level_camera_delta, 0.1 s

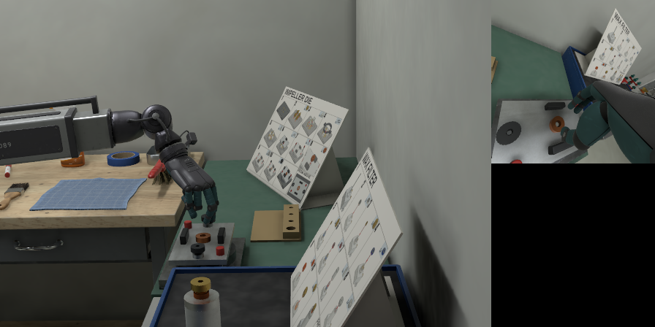R -123 547 1478, 0 100 -1, 72 -1 -69, 36, tips 15 22 122, 23 73 123, 6 73 123, -8 31 78, -18 32 70. Base. Camera 1573, -1 28 96, 100 4 0

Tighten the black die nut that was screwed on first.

R501500525501466499501t500500500i500500500m500500500r500500499l500500501 B500500500
